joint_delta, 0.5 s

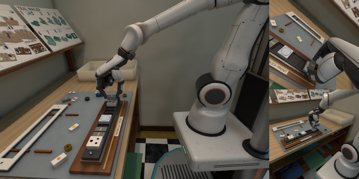R joints 16 -20 133 4 36 -32, 491 -76 111, -1 -1 -100, 100 -6 -1, 22, tips 21 36 176, 21 95 178, 9 64 89, -14 61 79, -31 60 72. Torso joints 362. Base. Camera 371 519 429, 1 -90 -45, -100 2 -6

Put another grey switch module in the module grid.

R436513529427435668485t502518495i503481495m500500500r500500500l501500501 B500500500
